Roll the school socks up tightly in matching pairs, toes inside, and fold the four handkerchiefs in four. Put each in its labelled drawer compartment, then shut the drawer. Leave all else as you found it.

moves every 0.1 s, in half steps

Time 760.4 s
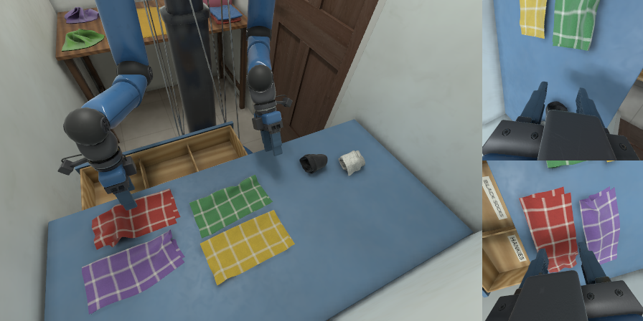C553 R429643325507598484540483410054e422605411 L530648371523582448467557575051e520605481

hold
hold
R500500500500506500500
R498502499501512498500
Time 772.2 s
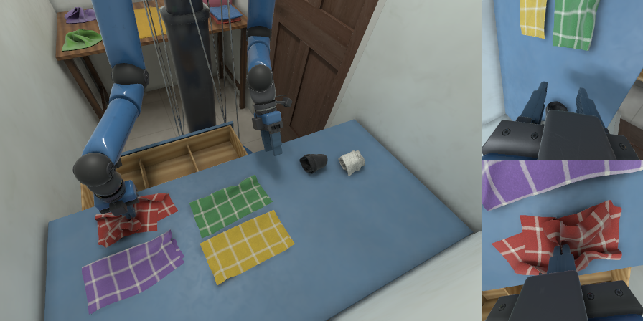C553 R422667325500600501407500462002e421603404 L530648370523582448467557575051e520605481

R500520500
R500516500
R500510500
R500506500
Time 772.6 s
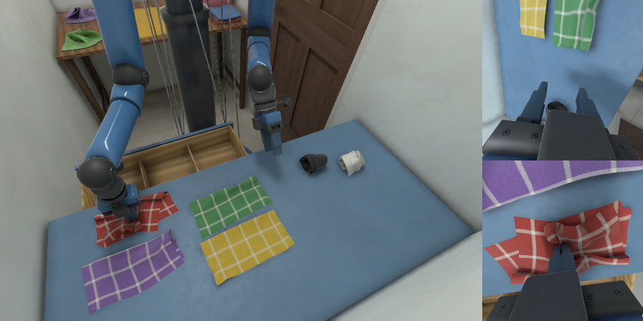C553 R422671325500600500407500462002e421603404 L530648370523582448467557575051e520605481

hold
hold
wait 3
R500502500
hold
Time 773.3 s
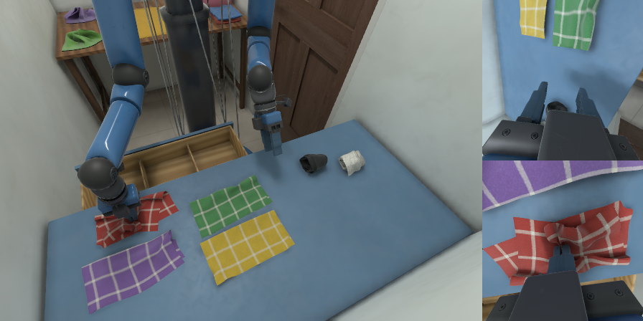C553 R422672325500600500407500462002e421603404 L530648370523582448467557575051e520605481

hold
R500502500
R500502500500498500510
hold
hold
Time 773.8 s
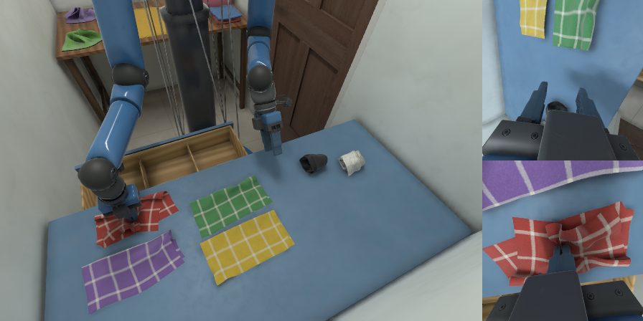C553 R422672325500600500408500462002e421603404 L530648370523582448467557575051e520605481

hold
hold
R500496500
R500496500500500500507
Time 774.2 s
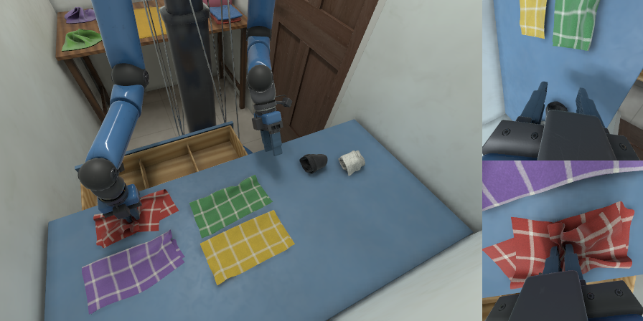C553 R422672324500600500408500462012e421603404 L530648370523582448467557575051e520605481

R500502500
hold
R500502500
R500502500500500500507
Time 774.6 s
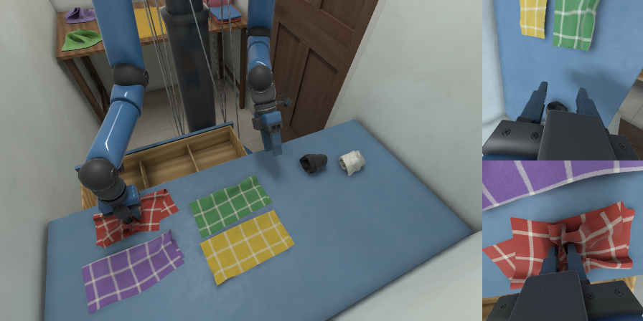C553 R422672324500600500408500462019e421603404 L530648370523582448467557575051e520605481

hold
hold
R500502500
R500502500500500500507
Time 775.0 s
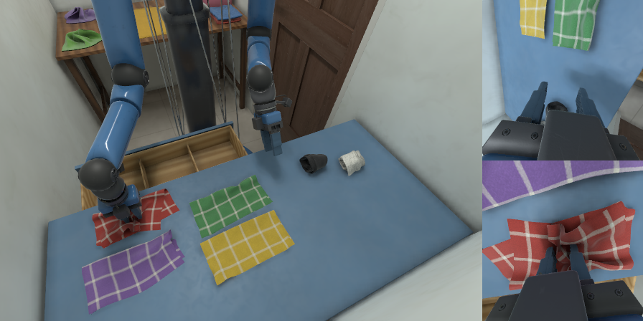C553 R422672324500600500408500462026e421603404 L530648370523582448467557575051e520605481

hold
hold
hold
R501502503500500500507
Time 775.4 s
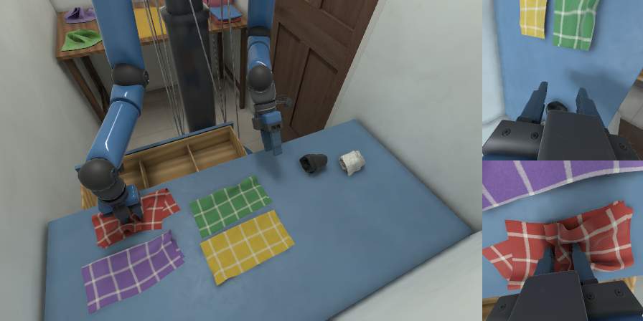C553 R422672324500600500408500462039e421603403 L530648370523582448467557575051e520605481

hold
R500504500
R500502500
R500502500500500500507
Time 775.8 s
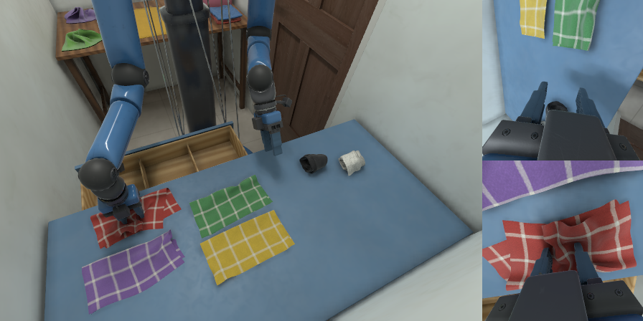C553 R422672325500600500408500462040e421603404 L530648371523582448467557575051e520605481

hold
hold
hold
R500502500499500502507
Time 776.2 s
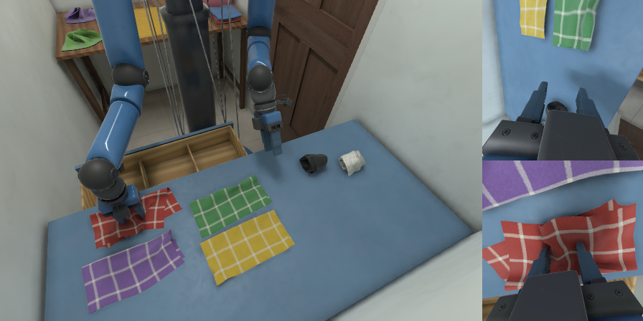C553 R422672325501600500408500462047e421603404 L530648370523582448467557575051e520605481

hold
hold
hold
R502502501500500500508
